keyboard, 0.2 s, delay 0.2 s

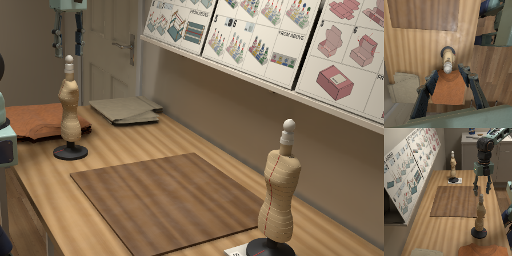R -359 286 1456, 0 100 0, -65 0 -76, 61. Base. Camera 634, 2 33 94, 100 -7 0

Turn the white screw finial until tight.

-
